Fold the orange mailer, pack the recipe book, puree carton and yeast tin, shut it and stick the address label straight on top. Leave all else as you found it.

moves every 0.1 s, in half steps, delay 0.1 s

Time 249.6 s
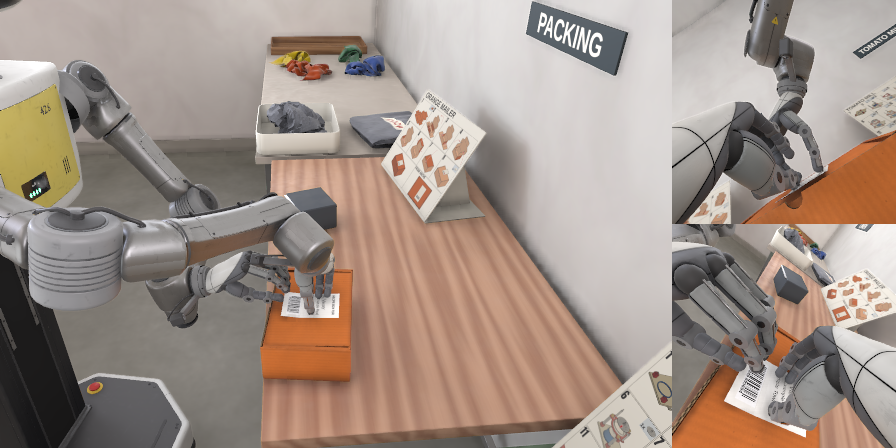C530 R489665458502600501515499599033t515526634i525575635m507575635r489575631e421588382 L473660458590543495457590503015t516465634i524434635m507434635r488433631e411663548

R496518502 L466484512i500497500m500497500r501498500
R496502502 L446476517t499504500i500496500m500496500r500496500
R495484503 L440472522t500502500i500498500r500498500e486510518
R486470504 L447472534498502501500t499505500i500496501m500495501r500496500
R475464503501500497500 L463476544499506503500t500502500i500498501m500498501r500498500
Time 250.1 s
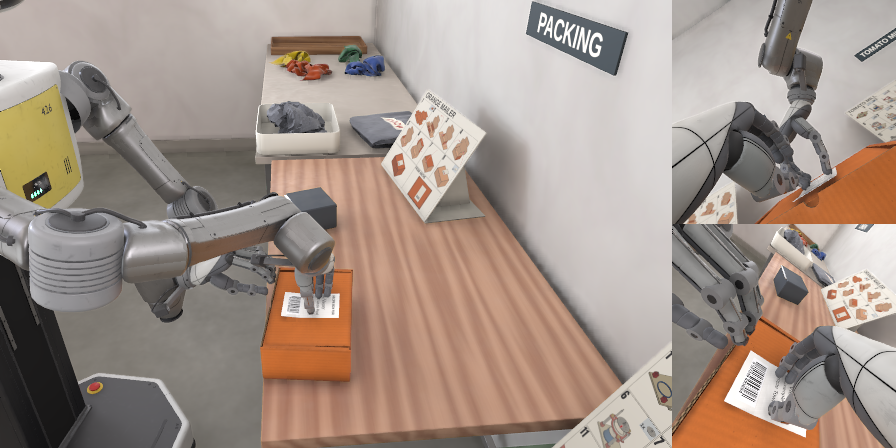C530 R489664458502600501515498599032t515527634i525575635m507575635r489575631e421587381 L464656461590544495456590503022t515468634i524430635m507430635r489430631e408665551

R458478504t500499500 L484486556502510504500t499505500i500495500m500496500r500495500
R448496507497500499500e486478480 L504492565502512504500t500501500i500499500m500499500r500499500e508482587
R462512504497500499500 L515496570500512504500t499504500i500496500m500496500r500496500e511472594
R482522504 L516496572501514506500t500501500i500499500m500499500r500499500e508468598
R494530501 L515498570501514506500t499504500i500496500m500496500r500496500e504464598
